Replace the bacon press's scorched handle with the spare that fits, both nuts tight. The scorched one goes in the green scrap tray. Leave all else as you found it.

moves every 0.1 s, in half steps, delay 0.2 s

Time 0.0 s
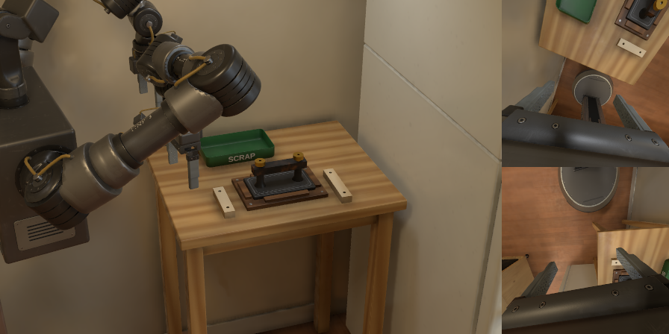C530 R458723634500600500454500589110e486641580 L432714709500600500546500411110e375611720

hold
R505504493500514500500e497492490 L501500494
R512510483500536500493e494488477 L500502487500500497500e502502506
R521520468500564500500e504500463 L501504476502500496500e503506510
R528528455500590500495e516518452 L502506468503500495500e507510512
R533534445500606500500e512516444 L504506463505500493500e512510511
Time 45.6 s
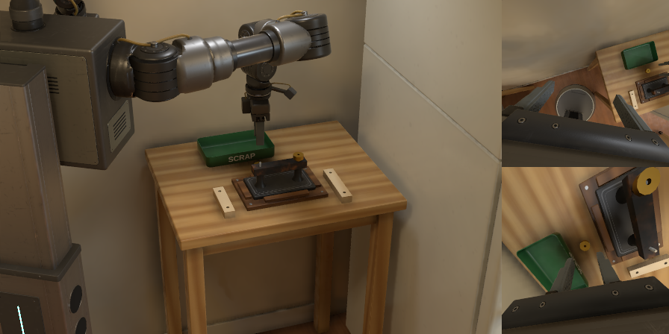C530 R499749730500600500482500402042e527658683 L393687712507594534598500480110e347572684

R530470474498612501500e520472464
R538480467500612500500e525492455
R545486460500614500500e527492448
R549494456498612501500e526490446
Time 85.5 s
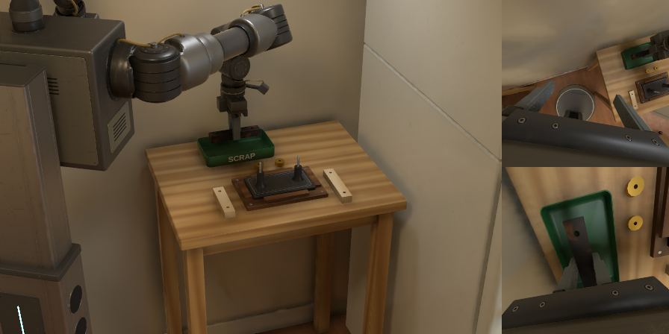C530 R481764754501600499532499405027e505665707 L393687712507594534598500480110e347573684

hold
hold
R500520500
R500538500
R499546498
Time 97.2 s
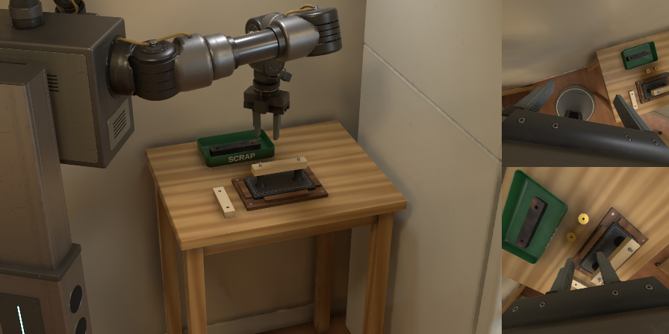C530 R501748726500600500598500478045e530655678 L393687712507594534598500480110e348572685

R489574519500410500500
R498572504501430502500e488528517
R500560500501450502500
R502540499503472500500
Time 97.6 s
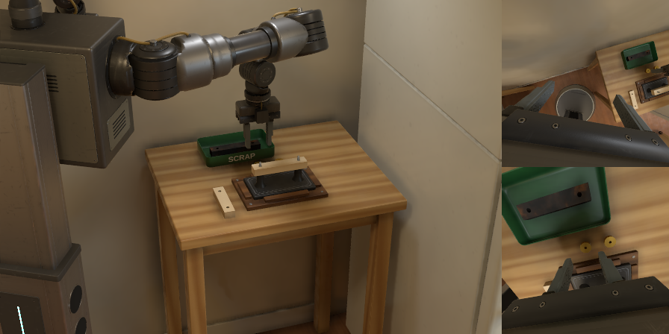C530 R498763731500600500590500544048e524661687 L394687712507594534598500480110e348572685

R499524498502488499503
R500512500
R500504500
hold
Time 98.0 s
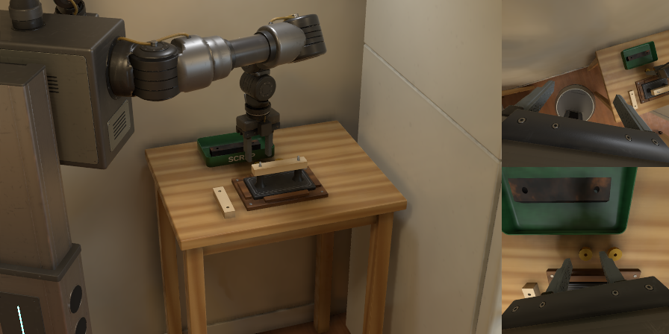C530 R498768731500600500585499552051e523664688 L393686711507594534598500480110e348572685

hold
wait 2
R500512500500500500495
R500526500500500500490
R500534500
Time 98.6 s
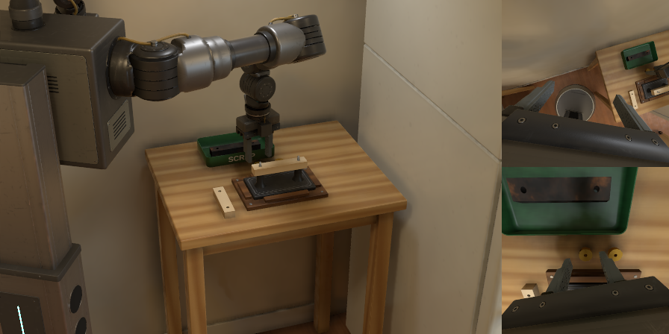C530 R498769731501600500586499552051e523665688 L393687711507594534598500480110e348572685

R500530500
R500522497
R500514500500500500479
hold
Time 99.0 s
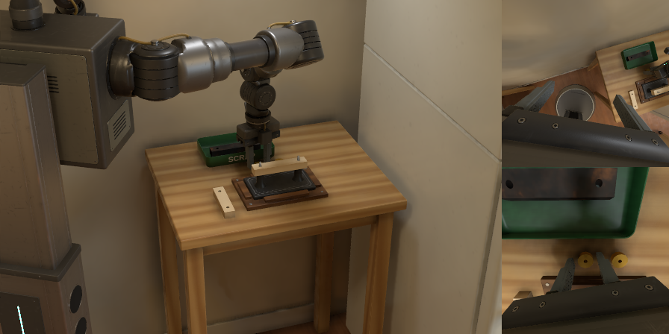C530 R498775731500600500586500552041e522669689 L393687712507594534598500480110e348572685

R500502500
hold
R500498500500498500500
R500482500500494500500
R500458500500484500500
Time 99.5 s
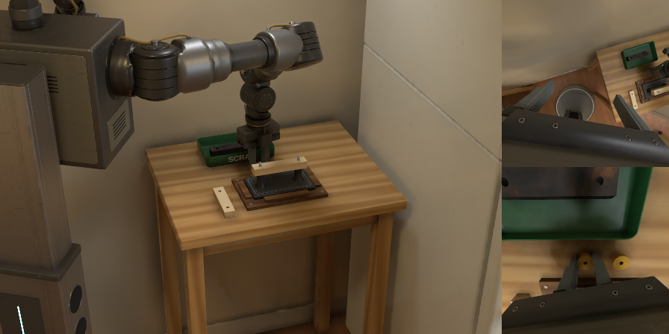C530 R498776731500600500586500552027e522669689 L393687711507594534598500480110e348572685

R500428500500462500500
R498406497500438500500
R498394491500420500500
R500398477498410501500
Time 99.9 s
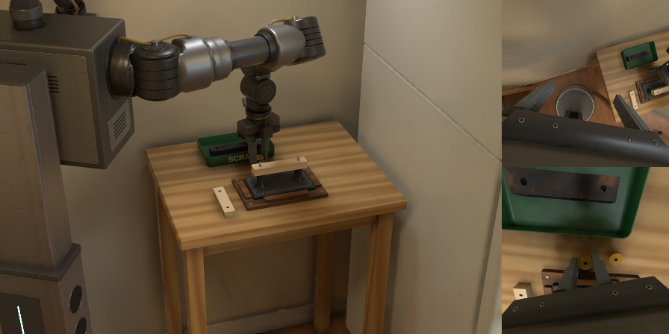C530 R498765731500600501574499567027e524660687 L394687712507594534598500480110e348572685

R502420448498404501500e524436456
R504448418498402501500
R506476401500410500500
R506492398500422500500
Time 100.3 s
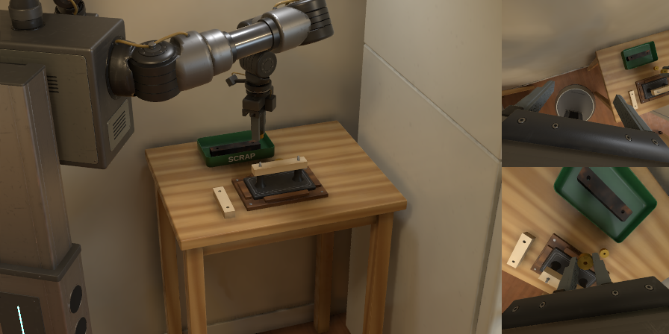C530 R498747724500600501519499598027e530648677 L393687712507594534598500480110e348572685

R505502409499434498500
R502508432499448498500
R499518457497466500500
R499524480498484501500
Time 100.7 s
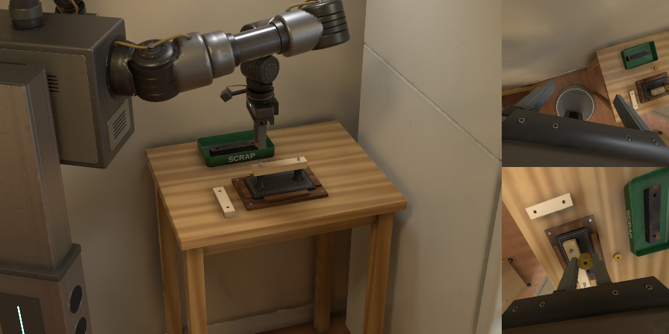C530 R500746703500600501462499593027e536649664 L394687711507594534598500480110e348572685

R499524493e503522495
R500518497e503520495
Re500512500
hold
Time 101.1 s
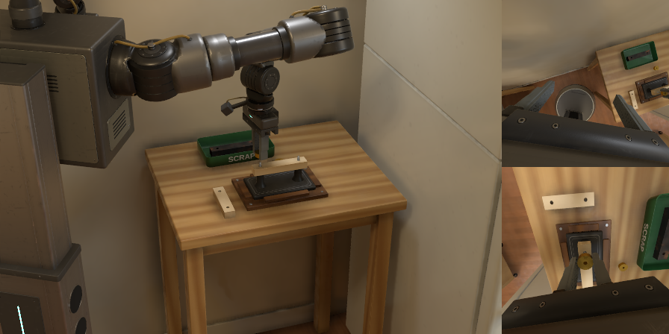C530 R500750701500600500455500590027e537653662 L393687712507594534598500480110e348572685

R498500501
hold
hold
R500502500
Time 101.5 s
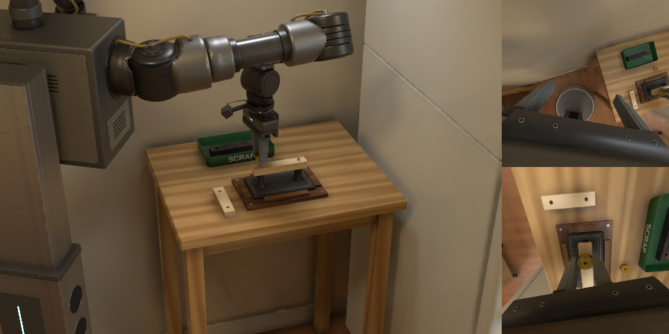C530 R500751701499600500456500590027e537653662 L393687711507594534598500480110e348572685

R500504500
R500508500
R500510500
R500512500
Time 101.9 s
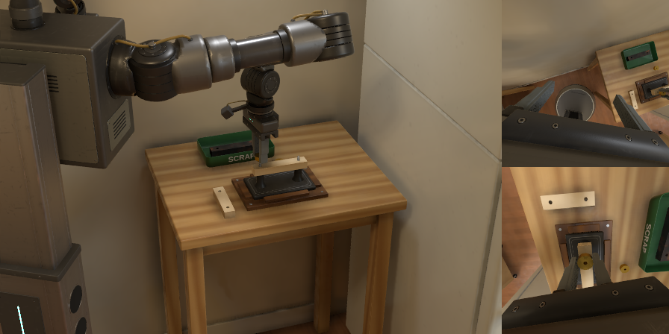C530 R500751701499600500456499590027e537653662 L393687711507594534598500480110e348572685

R500512500
R499508498
hold
hold
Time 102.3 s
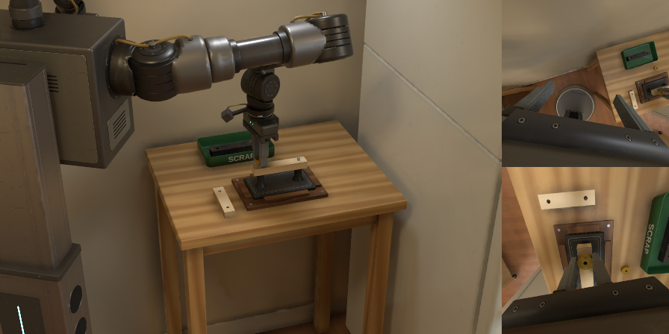C530 R500754701500600500456500590027e537655663 L393687711507594534598500480110e348572685

hold
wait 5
R498500501500516500500
R498502501500542500500
R500502500500570500500
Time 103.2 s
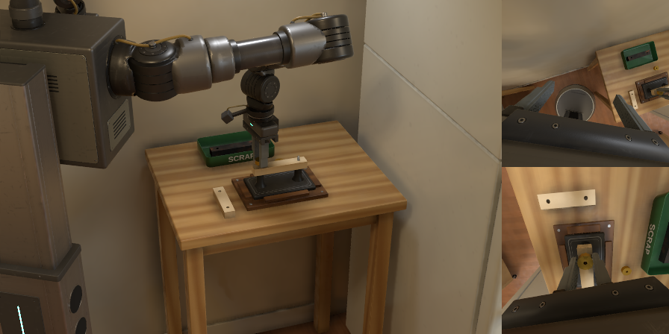C530 R500754701500600500459500591027e537655663 L393687711507594534598500480110e348572685

R500502500500592500500
R500502500500604500500
R500504500500608500500
R500502500500606500500
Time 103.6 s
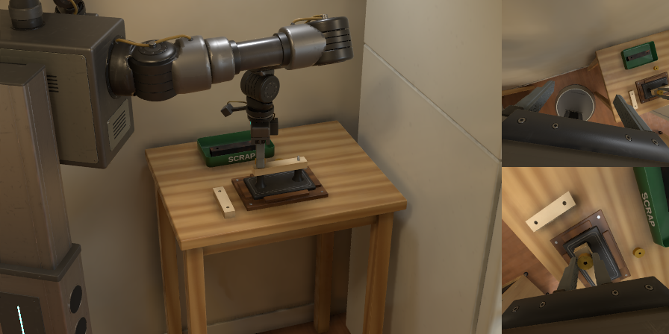C530 R500754701500600500517500598027e537656662 L393687711507594534598500480110e348572685

R500502500500608500500
R500502500500606500500
R500502500500608500500
R500502500498608501500
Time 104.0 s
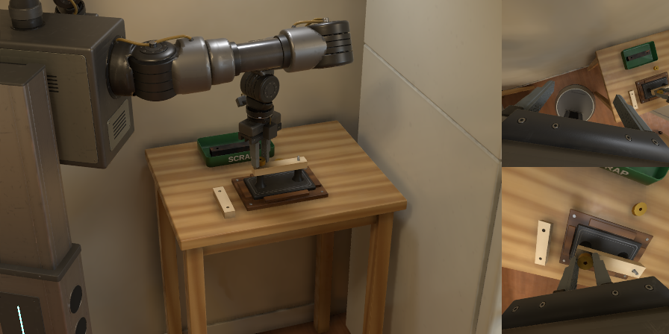C530 R500754701500600500585500553027e537658662 L393687711507594534598500480110e348572685

R500502500498608501500
R500502500500608500500
R498502501500608500500
R498504501500606500500
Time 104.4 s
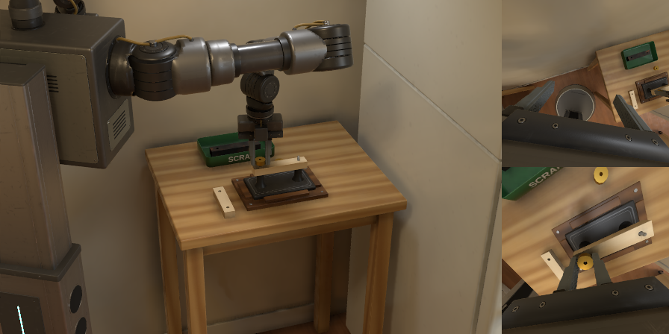C530 R500754701500600500598500479027e538659661 L393687711507594534598500480110e348572685

R500502500500606500500
R500502500500608500500
R500502500500608500500
R500502500500608500500
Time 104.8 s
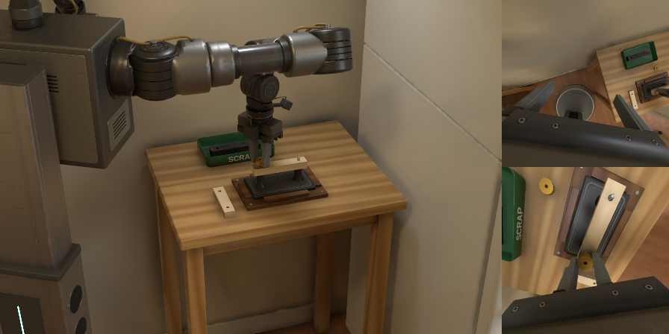C530 R500754701500600500564500423027e538661661 L393687711507594534598500480110e348572685

R500502500500608500500
R500502500500608500500
R500502500500606500500
R500504500500606500500
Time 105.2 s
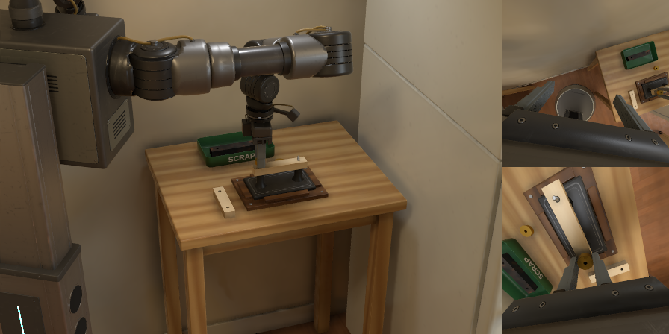C530 R500754701500600500485500401027e538662660 L393687711507594534598500480110e348572685

R500502500500608500500
R498502501500608500500
R500502500500606500500
R500502500500606500500
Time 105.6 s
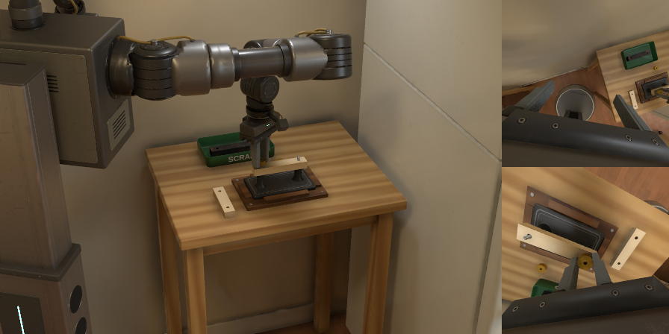C530 R500754701500600500427500432027e538664660 L393687711507594534598500480110e348572685

R500504500500606500500
R500502500500608500500
R500502500500602500500
R500502500500586500500
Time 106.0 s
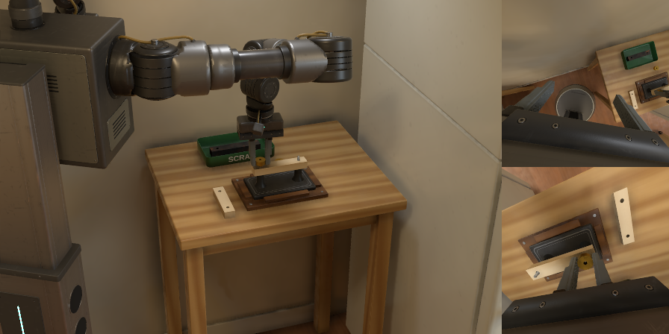C530 R500754701500600500400500500027e538665659 L393687711507594534598500480110e348572685

R500504500500564500500
R500504500500534500500
hold
hold
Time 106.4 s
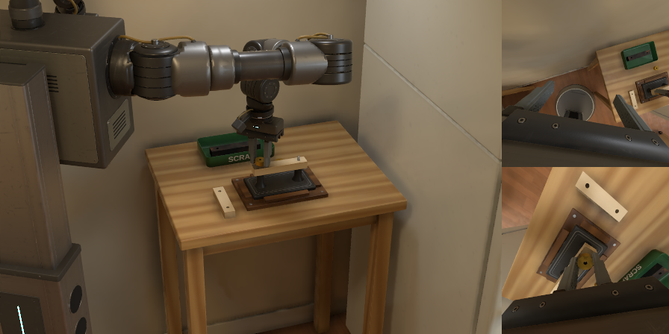C530 R500754701500600500411500545027e538666659 L393687711507594534598500480110e348572685

R500500500500500500500
hold
hold
hold
R500500500500494500510
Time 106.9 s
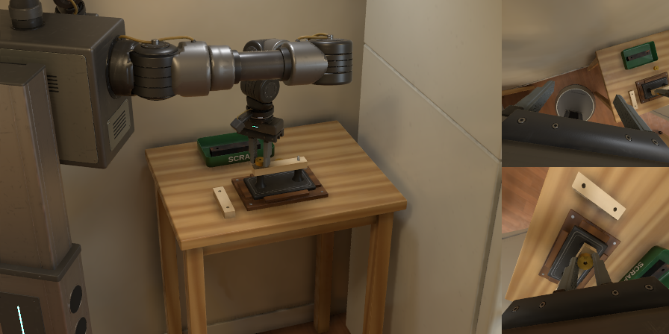C530 R500754701500600500411500546027e538666659 L393687711507594534598500480110e348572685

R500502500500472500509e498490507
R500502500500446500500
R498502501500418500500
R498500501500400500500e500494503
R500500500500392500500
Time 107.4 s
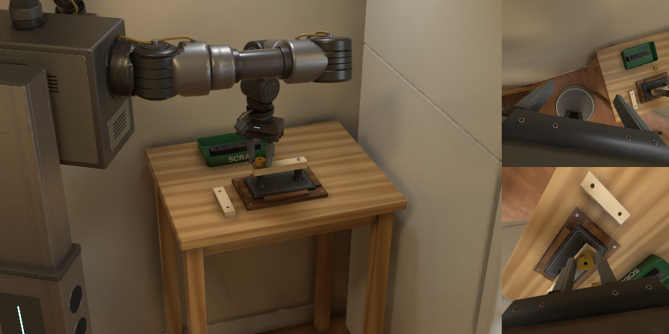C530 R500755701500600500401500513036e538665660 L393687712507594534598500480110e348572685

R500498500500388500500
R499500498500388500500
R500500500500388500500e502496499
R500500500500388500500
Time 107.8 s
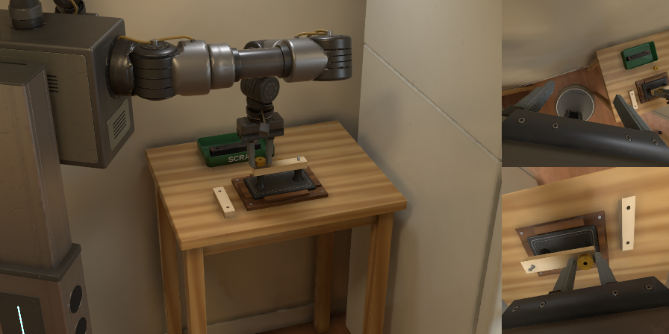C530 R500755701500600500415500447036e538664660 L393687711507594534598500480110e348572685

R500498500500386500500
R499498498500386500500e498494504
R500500500500388500500
R500500500500390500500
